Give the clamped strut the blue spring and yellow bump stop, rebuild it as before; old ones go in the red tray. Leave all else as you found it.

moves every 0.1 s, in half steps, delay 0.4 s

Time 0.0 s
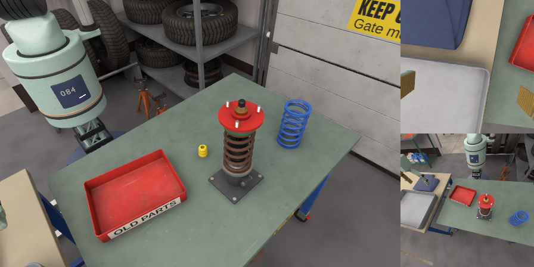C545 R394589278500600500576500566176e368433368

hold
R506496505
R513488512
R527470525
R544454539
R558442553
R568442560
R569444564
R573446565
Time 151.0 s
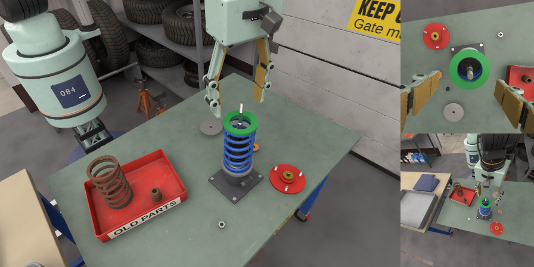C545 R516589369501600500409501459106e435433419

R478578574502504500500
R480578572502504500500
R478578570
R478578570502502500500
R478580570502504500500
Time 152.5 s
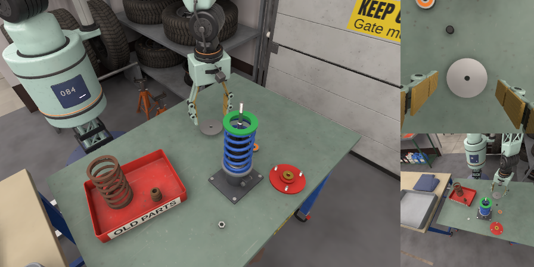C545 R501648421500600499405499469110e461453435

hold
R500510500
R500522500
R500536500
R498540500
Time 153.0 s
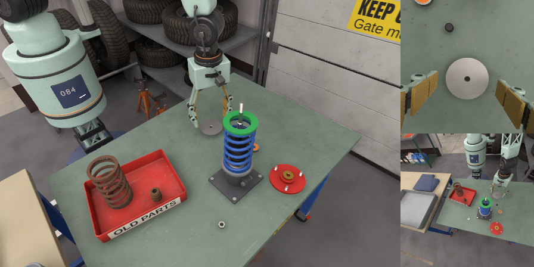C545 R501649421500600500405500469110e462454434

R500534500
R502520500
R500508500
hold
hold
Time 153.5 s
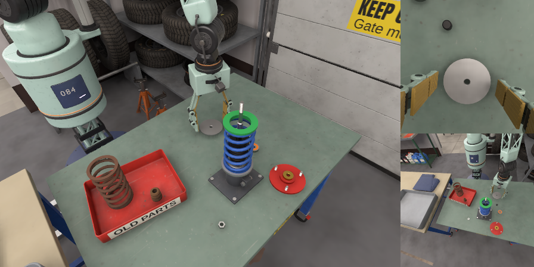C545 R500657421500600500405500469110e466461433

R500498500500500500471
hold
R500500500
hold
hold
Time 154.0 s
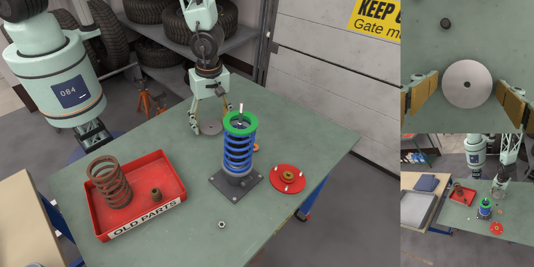C545 R500659421500600500405500469110e467462433

hold
hold
hold
R500488500
R500472500
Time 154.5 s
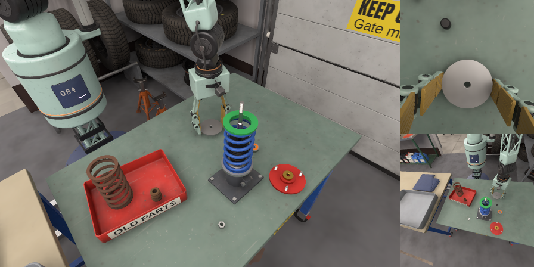C545 R500659421500600500405500469091e467461433

R500442500
R500418496
R501402492
R504400486
R506398481
R509398475
R510402467
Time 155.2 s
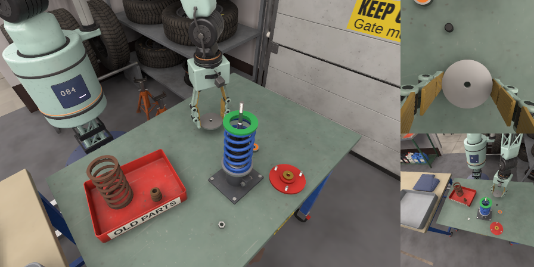C545 R500644420501600499405500469091e457448435

R512404461
R515408453
R518412448
R519418440
R520420434
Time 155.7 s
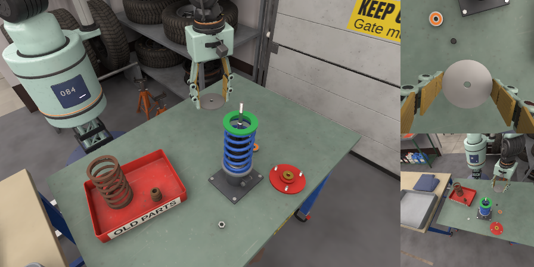C545 R502617413500600500405500469091e442432436

R522428428
R523434424
R523438420
R526440416
R526444416
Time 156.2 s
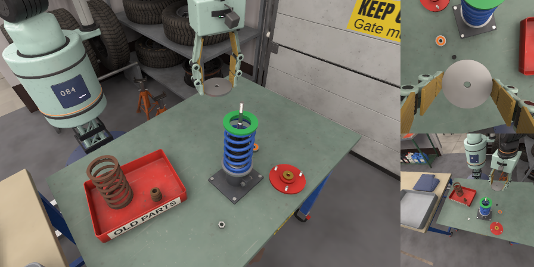C545 R507594398500600500405500468091e432425432

R526448414
R525460418
R523474424
R518498444
R512518463
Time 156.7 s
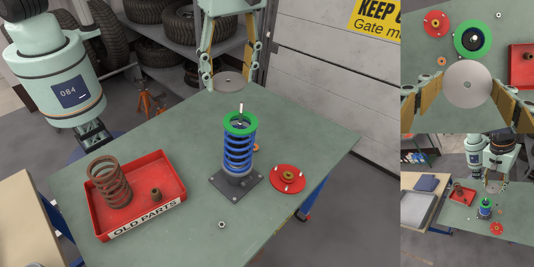C545 R514577376499600501405500469091e429427423

R506528483
R502522496
R500510502
hold
hold
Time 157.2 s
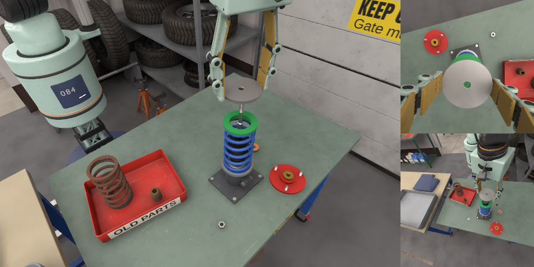C545 R519575360499600501405500469091e433433416

hold
R500508500
R500518502
R502526502
R500530500
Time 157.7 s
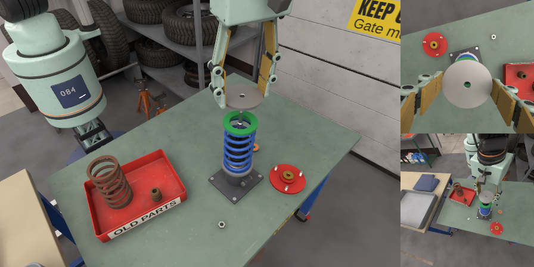C545 R519577360500600500405500469091e433433416

R500538500
R500546500
R500550500
R500546500
R500534500
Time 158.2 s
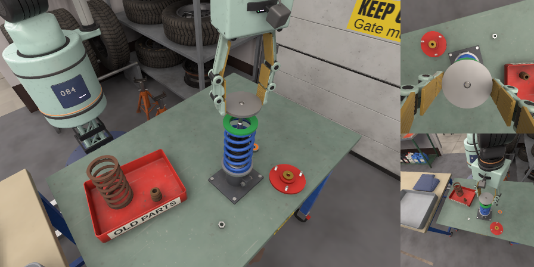C545 R519585360500600500405500469091e436436414

R500518500
R500508500
hold
hold
hold
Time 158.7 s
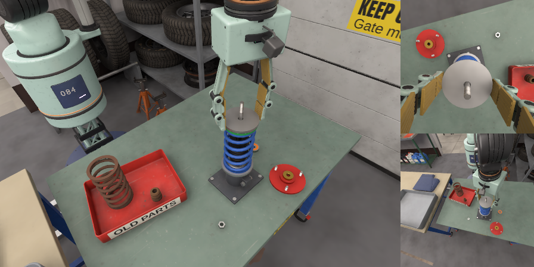C545 R519595360500600500405500469091e439441412

R500502500500500500519
hold
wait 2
R500498500
R500484500
R500466502
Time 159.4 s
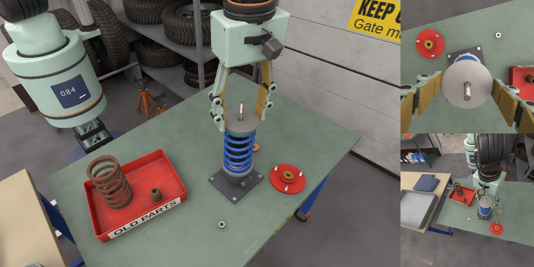C545 R519596360500600500405500469108e439441412

R497438506500502500500
R497424512500504500460
R491436529502504500460
R487470547502504500460
R483518562502504502460
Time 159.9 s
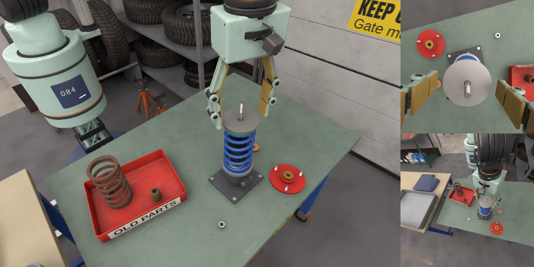C545 R519591360500600500405500469110e436437414

R486552573500504502470
R502578571500504502500
R519586563502504500500
R537592548502504500500
R546592537502504500500
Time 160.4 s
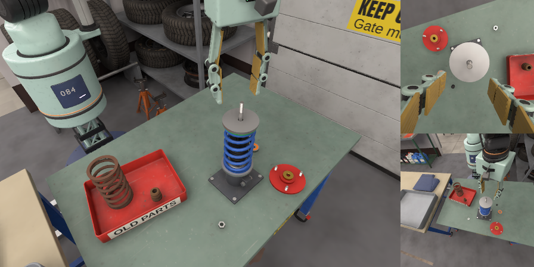C545 R515583372501600500404500473067e433430422

R553590532502504500500
R555592526500504498500
R554594522
R548598520500504496500
R541602515
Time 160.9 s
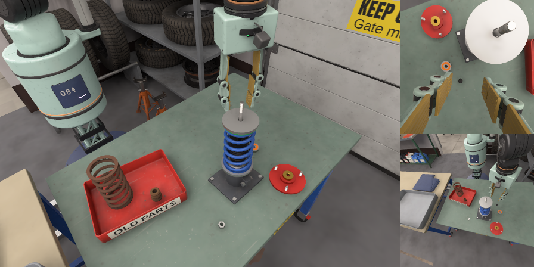C545 R523607386499600500403499477059e449444424

R533600512498504496500
R519588506498504496500
R510570501
R502546498
R500528500
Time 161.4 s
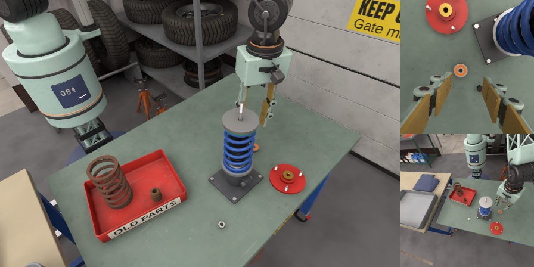C545 R536634392498600500402498480059e465465423

hold
R500502498
hold
R500500500
R500502500
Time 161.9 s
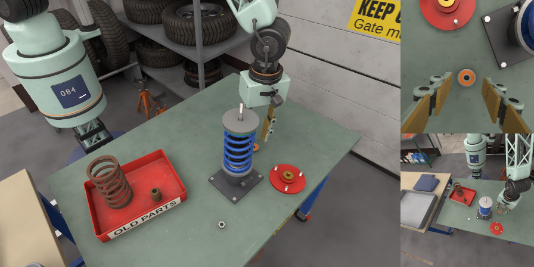C545 R538649392499600500402499481059e470473422

R502510500
R502522500
R500534500
R500540500
R500534500
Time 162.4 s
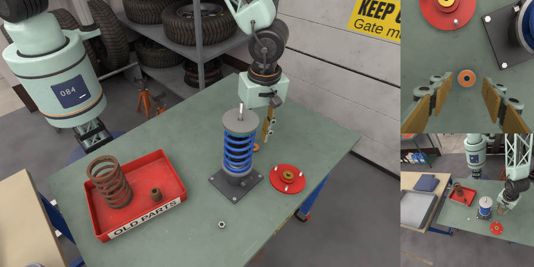C545 R538649392500600500402500481059e470473421

R500520500
R500508500
hold
hold
R500500500500500500473
